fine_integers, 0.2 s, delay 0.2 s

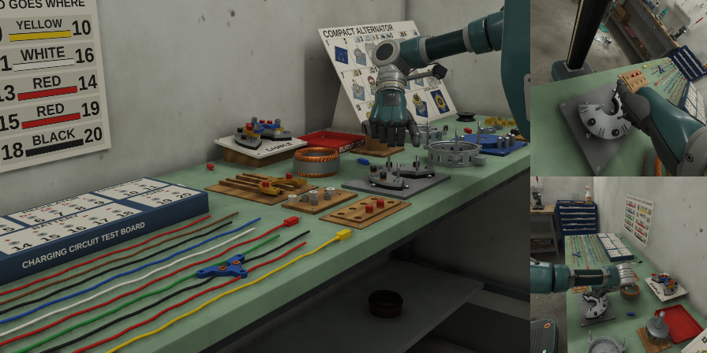R 506 -330 41, -1 0 -100, -49 87 0, 0, tips 55 99 78, 23 47 56, 5 45 53, -12 42 47, -30 43 44. Base. Camera -178 815 368, 66 -71 -27, -74 -67 -4
50601,-33032,4128,7958,-30330,-21,0,5470,9947,7797,2290,4674,5619,497,4501,5324,-1244,4229,4670,-2957,4251,4438,0,0,0

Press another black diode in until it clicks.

53045,-29617,2724,13128,-28477,-14,0,5519,9935,7765,2356,4946,5538,498,4790,5199,-1312,4491,4648,-2905,4365,4364,-3,-6,-7
